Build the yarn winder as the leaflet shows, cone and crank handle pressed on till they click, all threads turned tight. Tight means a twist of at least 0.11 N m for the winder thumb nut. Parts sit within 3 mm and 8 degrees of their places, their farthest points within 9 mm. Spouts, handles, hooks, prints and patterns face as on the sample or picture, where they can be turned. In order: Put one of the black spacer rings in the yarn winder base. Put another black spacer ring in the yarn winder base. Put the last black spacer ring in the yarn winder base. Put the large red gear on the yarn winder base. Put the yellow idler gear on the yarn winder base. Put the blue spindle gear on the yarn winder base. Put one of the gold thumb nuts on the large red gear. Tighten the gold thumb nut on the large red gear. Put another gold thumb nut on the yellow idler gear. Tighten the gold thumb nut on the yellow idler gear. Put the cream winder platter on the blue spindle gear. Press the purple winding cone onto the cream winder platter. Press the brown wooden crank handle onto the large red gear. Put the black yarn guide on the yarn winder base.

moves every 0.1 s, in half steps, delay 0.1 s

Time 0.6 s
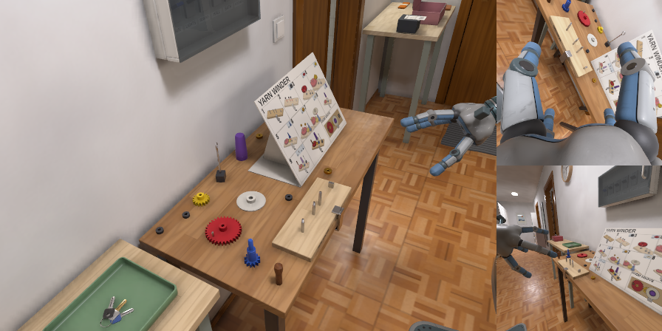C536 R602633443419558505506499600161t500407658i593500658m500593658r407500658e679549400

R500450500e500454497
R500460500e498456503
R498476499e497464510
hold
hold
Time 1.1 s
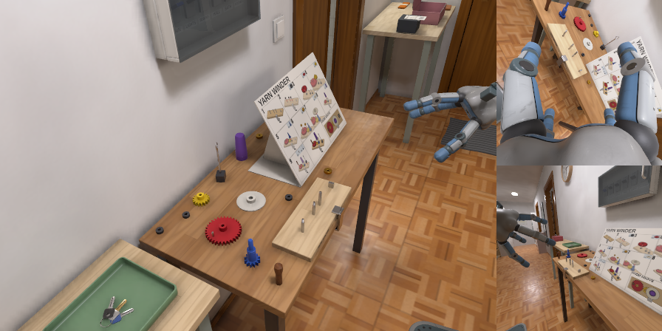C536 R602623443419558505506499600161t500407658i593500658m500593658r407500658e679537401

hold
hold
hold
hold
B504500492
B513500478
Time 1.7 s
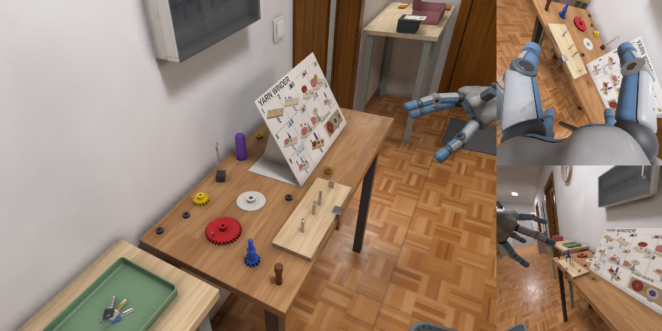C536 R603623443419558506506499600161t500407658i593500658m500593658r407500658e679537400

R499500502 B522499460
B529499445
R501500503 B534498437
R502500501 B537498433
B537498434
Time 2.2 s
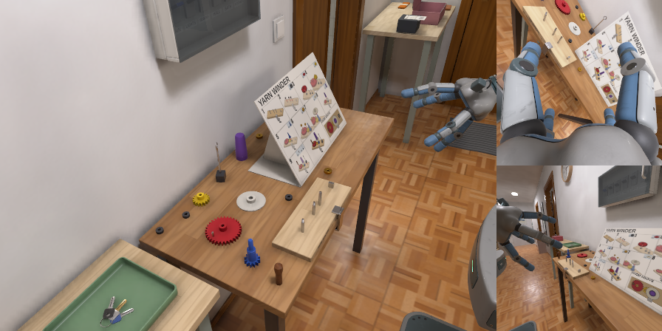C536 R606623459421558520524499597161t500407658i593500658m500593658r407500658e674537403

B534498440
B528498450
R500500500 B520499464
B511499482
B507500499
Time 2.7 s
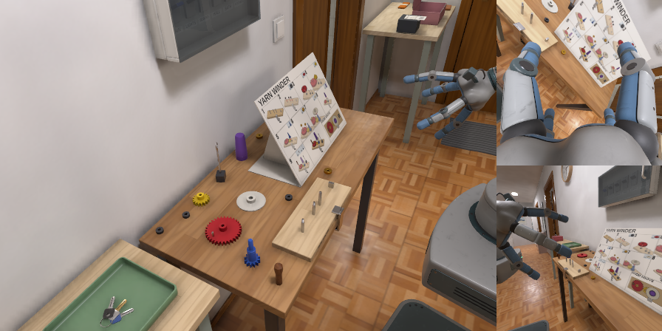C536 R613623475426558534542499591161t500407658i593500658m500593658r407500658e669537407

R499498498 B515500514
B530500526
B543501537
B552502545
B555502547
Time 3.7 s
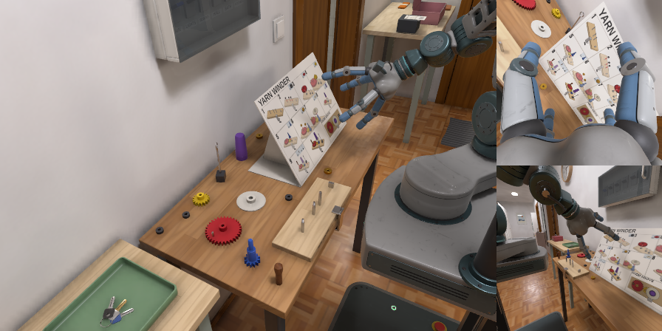C536 R560623491421558517521499598161t500407658i593500658m500593658r407500658e630537437

hold
hold
hold
hold
R499500497
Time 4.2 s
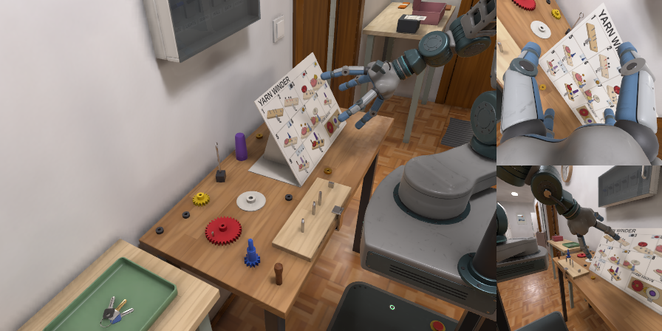C536 R561623491420558517521499598161t500407658i593500658m500593658r407500658e631537437

R490506493500498496500
R482512483499496488500t500506500i494500500m500494500r506500500
R468520470500492478500t500512500i488500500m500488500r512500500e486496475
R456528459500488470500t500511500e485500472
R449532451499486468500t500511499i489500499m500489499r511500499e481502476
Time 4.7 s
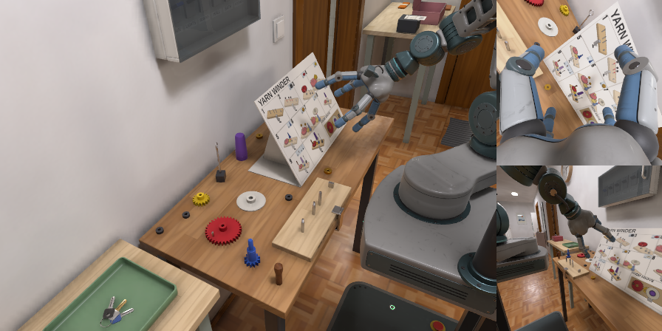C536 R557626486426566514516497599151t500415658i585500658m500585658r415500658e629536434

R446532449500484466500t500511500i489500500m500489500r511500500e475498491
R447532447502484467500t500511500i489500500m500489500r511500500
R445534446502484467500t500512500i488500500m500488500r512500500
R445538442502484467500t500511500i489500500m500489500r511500500
R442540438503482468500t500511500i489500500m500489500r511500500
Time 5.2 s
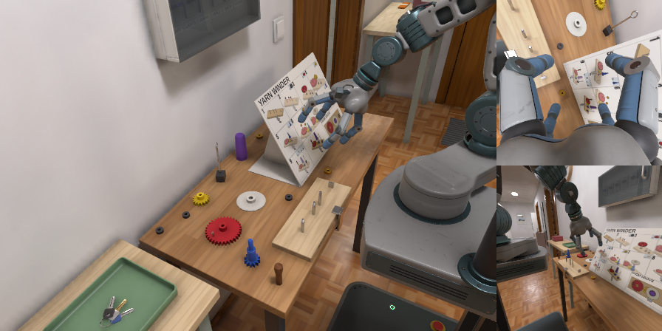C536 R544636473448585506501494600118t500433658i569500658m500569658r431500658e622536433

R443542436503482468500t500512500i489500500m500489500r511500500
R444544434505482469500t500512500i489500500m500489500r511500500
R442548438507482470500t500512500i489500500m500488500r512500500
R443554445507480470500t500512500i488500500m500488500r512500500
R445562459502480470500t500512500i488500500m500488500r512500500
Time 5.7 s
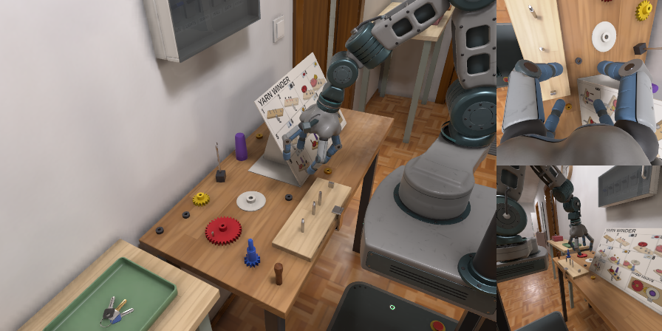C536 R530648456473596503483492598084t500451658i554500658m500553658r447500658e603538441

R447570476502480471500t500512500i487500500m500488500r512500500
R456574497501482473500t500513500i487500500m500487500r513500500
R465572511499484477500t500513500i487500500m500487500r513500500
R477556513498490483500t500508500i487500500m500487500r513500500
R487536511498494490500t500506500i489500500m500489500r511500500
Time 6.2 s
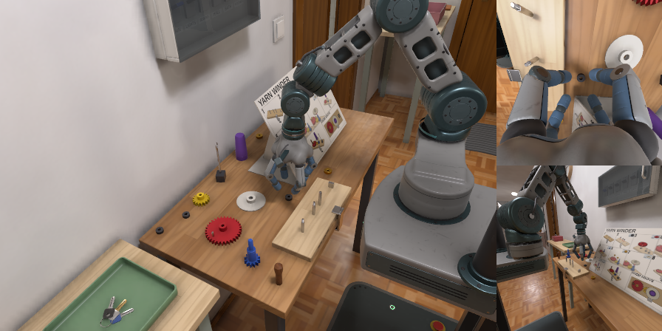C536 R519666453497600501466498594046t500470658i535500658m500535658r465500658e572547446

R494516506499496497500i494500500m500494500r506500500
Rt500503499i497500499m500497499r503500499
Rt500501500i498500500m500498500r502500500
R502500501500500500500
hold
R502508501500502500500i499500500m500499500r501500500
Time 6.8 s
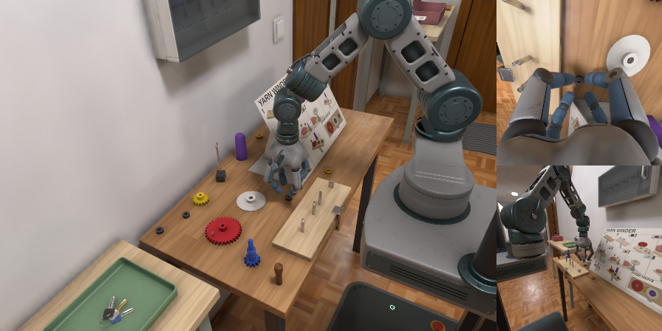C536 R518669455500600500464500593033t500474658i526500658m500526658r474500658e566551448

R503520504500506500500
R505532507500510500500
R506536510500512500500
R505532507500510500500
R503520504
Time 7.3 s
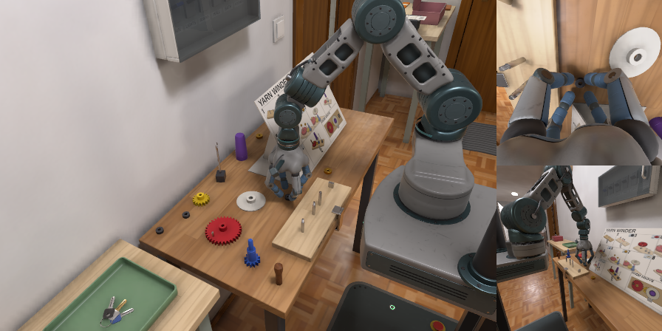C536 R519675456500600500470500595033t500474658i526500658m500526658r474500658e563554449

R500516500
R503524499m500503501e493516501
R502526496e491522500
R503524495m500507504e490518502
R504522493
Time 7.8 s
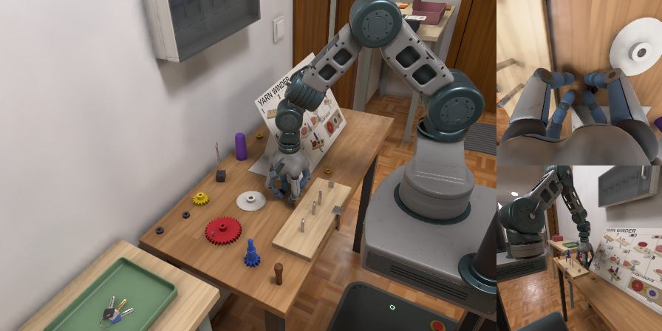C536 R518678457499600502473498596027t500474658i526500658m500520653r474500658e562556449

Rm500509506
Rm500510507
R505518491m500511508
R505508491m500512508
R504496493m500514509
R501484494m500514508
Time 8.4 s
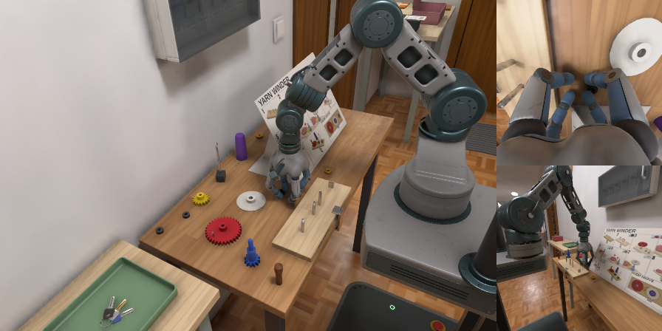C536 R519677457499600502472498596029t500474658i526500658m500522656r474500658e563555449

R495472497497498496500m500513506
R480472494500494496500m500505502
R469480495502492496500m500495497
R468490510502490496500m500492496
R479494527501492498500m500493496
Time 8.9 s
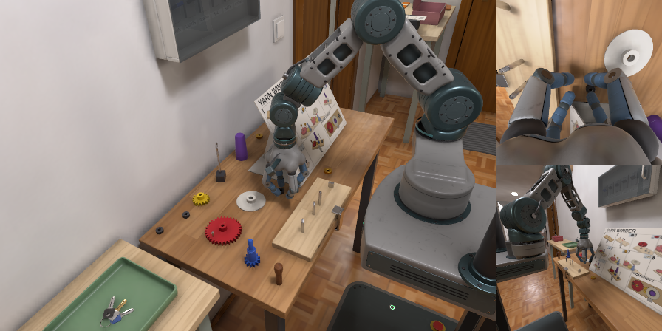C536 R515672455501600502469499595040t500474658i526500658m500533662r474500658e562553448

R493498535499496502500
R503502529
R505502516
R503500506
hold
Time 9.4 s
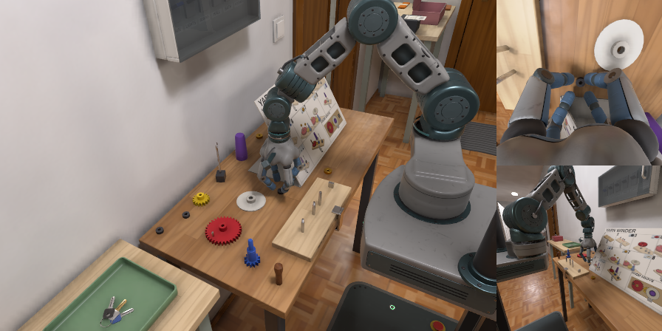C536 R513672462501600501465499594033t500474658i526500658m500526658r474500658e561554452

R500500500
hold
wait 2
R498500499
hold
hold
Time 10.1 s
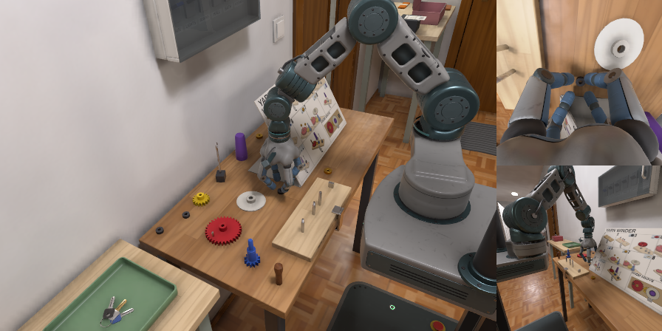C536 R513672462501600501466499594033t500474658i526500658m500526658r474500658e561554452

hold
R499520506499500502500
R499538511496500503500
R500536509
R501522503
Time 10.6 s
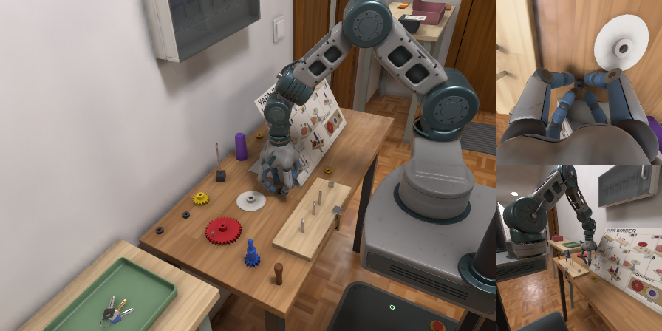C536 R513677463500600500466500594033t500474658i526500658m500526658r474500658e559557454

R500518500
R500520500
hold
R500514500
hold
hold
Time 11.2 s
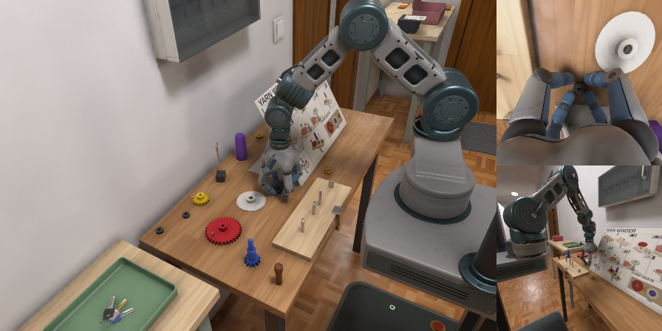C536 R513679463500600500466500594033t500474658i525500658m500526657r475500657e558558454

R500512500
R500510500t500505500i495500500m500495500r505500500
hold
Rt500506500i495500500m500495500r505500500
R502510501t500505500i495500500m500495500r505500500
Rt500505500i495500500m500495500r505500500
Rt500505500i495500500m500495500r505500500
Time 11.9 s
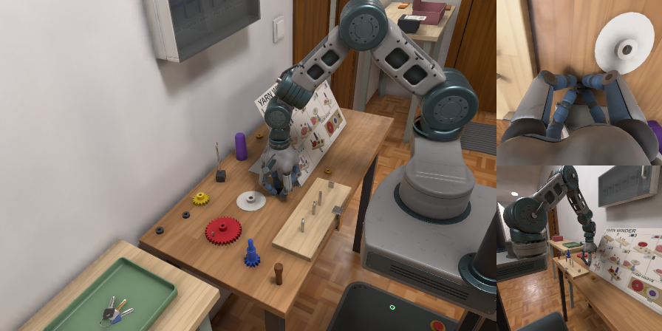C536 R513679463500600500466500594019t500482658i519500658m500519658r481500658e558558454

Rt500505500i495500500m500498500r505500500
R502510501t500501499i498500499m500498499r502500499
hold
hold
Rr501500499
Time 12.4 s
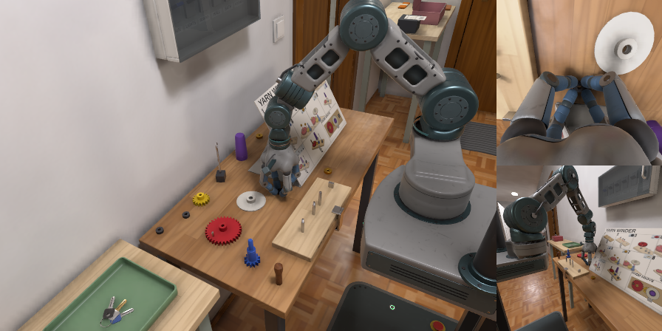C536 R513679463500600500466500594018t500482657i518500657m500519657r482500657e558558454

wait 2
R502504501
R502498501
R502488501
R501474498
R505466491e526486489
R511462479501500498500e527478483
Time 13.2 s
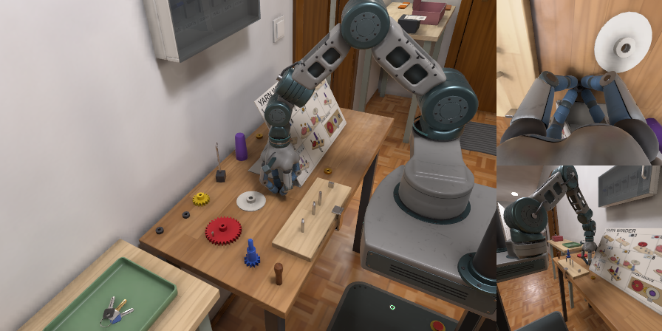C536 R513675463500600500466500594018t500482657i518500658m500519658r481500657e561556453

R527456462503502499500e537468472
R540452449503504499500
R561450444501508498500
R575454444498510499500
R581464450498512499500
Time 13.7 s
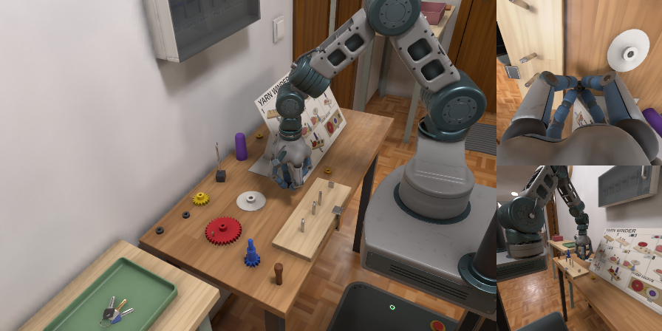C536 R521665454500600502468499595018t500482657i518500658m500519658r481500657e571548447

R580474456498510499500
R561488466498508499500
R539500478498506499500
R519506490
R506504497
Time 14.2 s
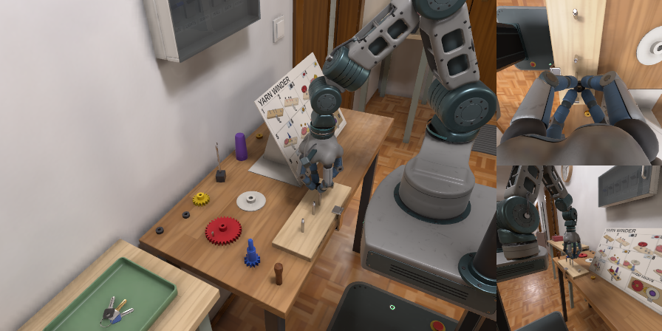C536 R539659443500600501477499597018t500482657i518500658m500519658r481500657e587541441

R500500500498500499500
hold
hold
R500508500
R499520502
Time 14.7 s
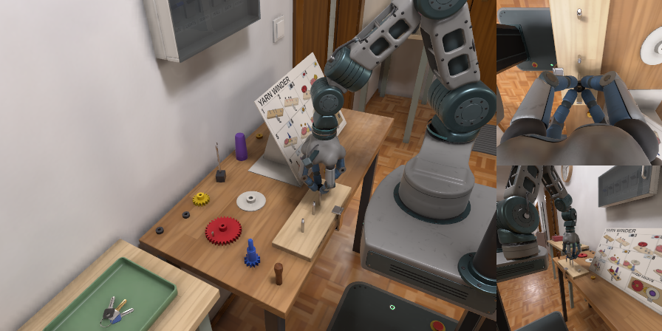C536 R539660443500600500477500597018t500482657i518500658m500519658r481500657e587541441

R499552502e467524498
R500580500
R502570501
R502540501
R502514501
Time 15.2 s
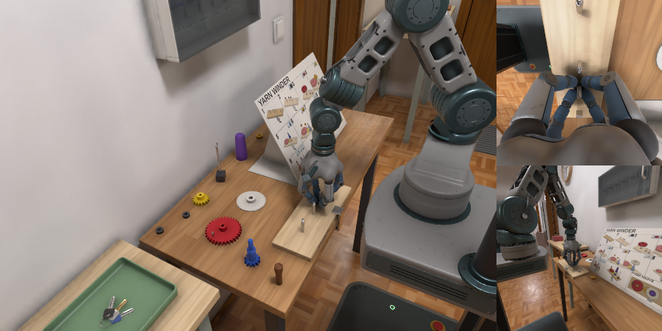C536 R539673443501600500477500597017t500482657i518500658m500518657r482500657e578547441

hold
hold
Rt500501500i499500500
R500500500t500501500i501500500m500501500r500500501
Rt500498500i502500500m500502500r498500500
Rt500495500i504500500m500505500r495500500
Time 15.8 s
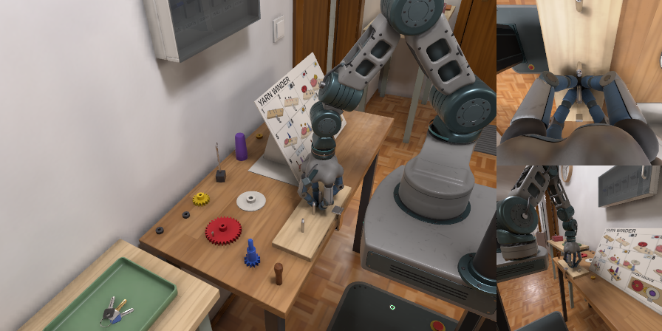C536 R539674443500600500477500597018t500482658i518500658m500518657r481500657e577547441

Rt500492500i508500500m500508500r492500500
Rt500492500i509500500m500506500r494500500
Rt500493500i508500500
R500498500t500496500i504500500
R500488500t500501500i500500501
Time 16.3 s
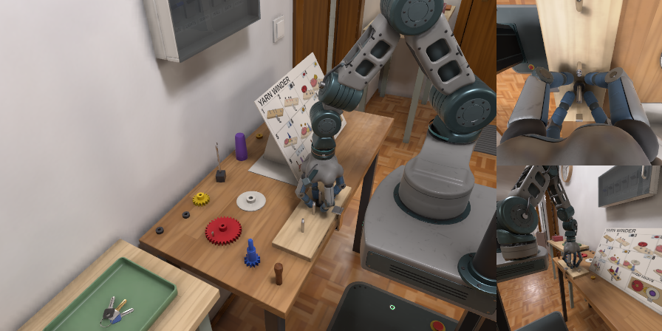C536 R539674443500600500477500597035t500472657i528500657m500526657r474500657e577547441

R500474500t500502499i497500499m500498499r503500499
R500456500t500505498i492500497m500493497r507500497
R497440501t500501500i499500500m500501500r499500500
R483442502m500502501r498500501
R462454503
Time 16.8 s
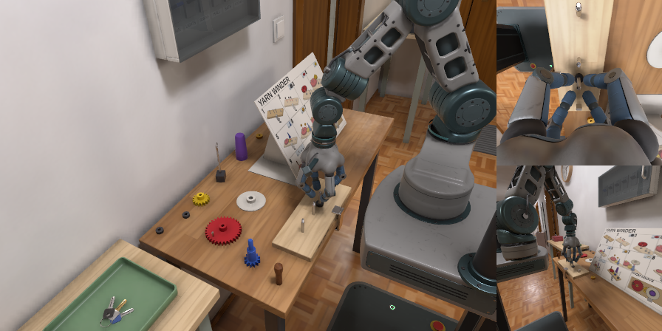C536 R538663443500600500477500597031t500474657i524500657m500524656r476500657e584542441

R434474501t500501499i497500499m500497499r503500499
R410488503t500501500i501500500m500500501r499500500
R397498502i501500500
R391502501m500502501r498500501
R391506501i501500500
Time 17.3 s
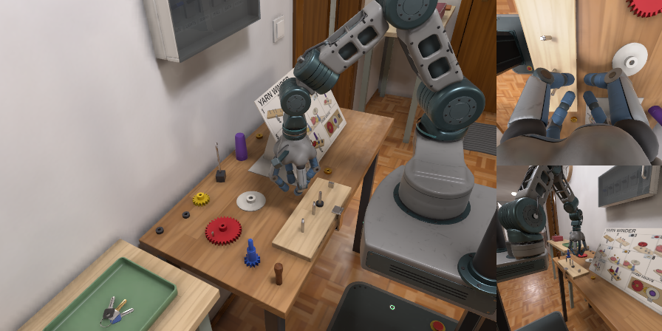C536 R519659444501600500477500597031t500475657i525500657m500525658r475500657e574545443

R392508499e418540504
R392510499e419546503
R392512499
R391512501
R392512499
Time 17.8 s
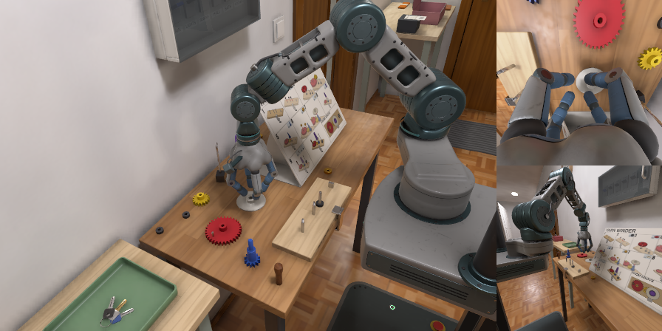C536 R487662444501600500477501597032t500475657i526500657m500525658r474500658e547558445

R392512499
R392512499
R392514499
R394516499
R398518500e421556492
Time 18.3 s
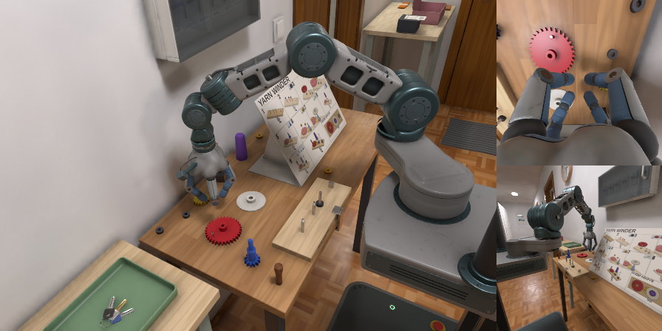C536 R462665444501600500477501597032t500475657i526500657m500525658r474500658e529567445

R403518499e424558489
R426516499501500503500e442546490
R451512499e463532492
R477506501
R492502503
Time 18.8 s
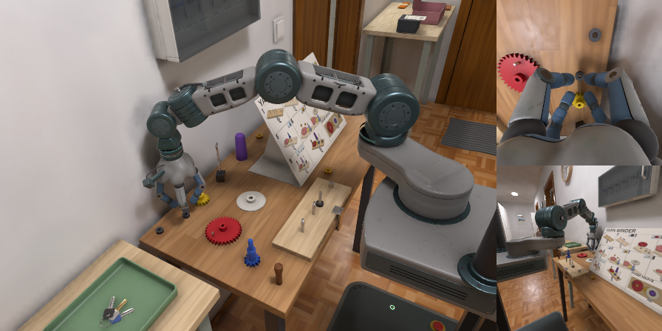C536 R443669444501600500477500597032t500475657i526500657m500525658r474500658e511581442

hold
hold
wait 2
R501514498
R502530496
R504538497
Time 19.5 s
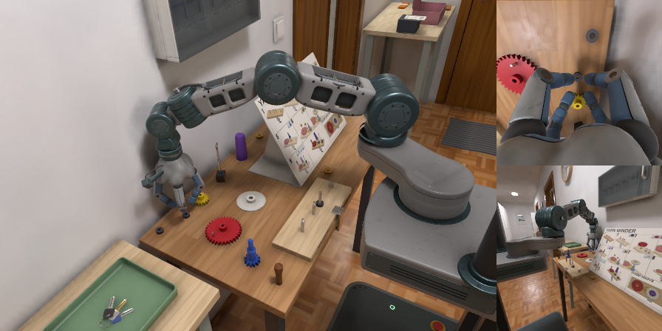C536 R443671444500600500477500597032t500475657i526500657m500525658r474500658e510582442

R504534497
R503526499
R500518500
R500518500
R500518500
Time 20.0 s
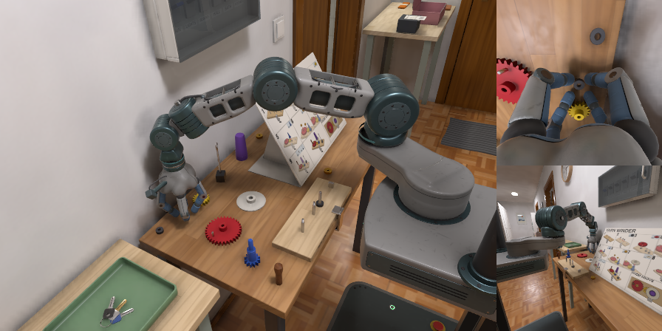C536 R443678443500600500477500597032t500475657i526500657m500525658r474500658e509585442

R500514500
hold
Rt500504500i496500500m500495500r504500500
hold
Rt500504500r505500500
